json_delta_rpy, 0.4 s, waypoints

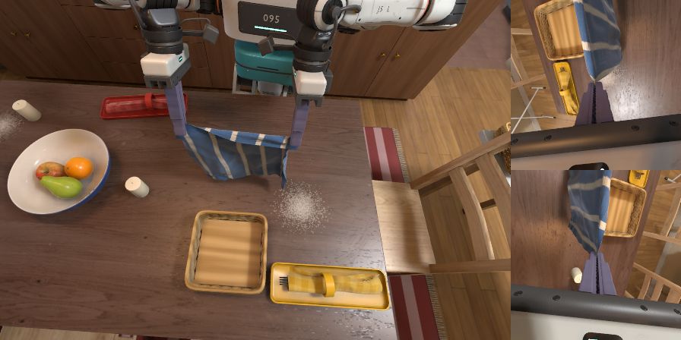R 575 -139 301, 41 6 -91, 90 12 42, 2. L 539 124 285, 37 5 -93, -92 -12 -38, 3. Base. Camera 854 82 754, -42 -7 -90, -19 98 2

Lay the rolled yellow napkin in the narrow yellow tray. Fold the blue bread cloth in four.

{"right": {"position": {"x": 7.2, "y": 0.2, "z": -4.6}, "rotation": {"roll": -0.4, "pitch": 3.8, "yaw": 0.0}, "grip": 0.00}, "left": {"position": {"x": 8.0, "y": 1.2, "z": -16.3}, "rotation": {"roll": -1.0, "pitch": 6.2, "yaw": 0.2}, "grip": 0.05}, "base": {"forward": -0.1, "left": 0.0, "turn_left": 0.0}}
